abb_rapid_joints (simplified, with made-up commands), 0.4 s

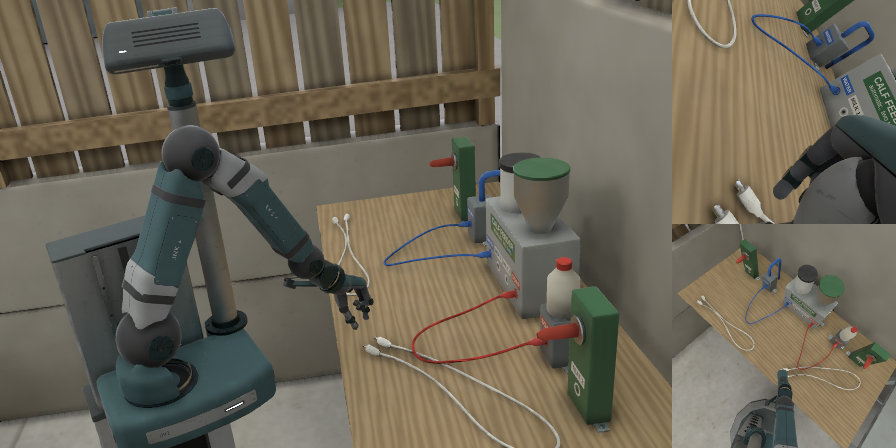R joints -100 20 132 -12 -19, -22 468 916, 18 11 -98, -41 91 3, 14, tips 15 27 124, 15 67 126, 7 44 74. Torso joints 624. Base. Camera 1182 -121 1780, -82 38 -42, 46 88 -11
MoveAbsJ [-99.6,20.0,131.6,-11.8,-18.7], v10, fine, tool0;
g_MoveTo 13.6;
Set_thumb [15.4,26.8,124.4];
Set_index [15.1,67.2,125.7];
Set_middle [6.7,43.5,74.0];
Set_torso [624.3];
Set_base [0.0,0.0,0.0];

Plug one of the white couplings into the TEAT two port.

MoveAbsJ [-100.2,23.3,131.5,-14.0,-22.1], v60, fine, tool0;
Set_thumb [15.2,26.8,124.4];
Set_index [15.1,67.6,125.7];
Set_middle [6.6,43.2,73.6];
Set_base [-0.1,0.0,0.0];
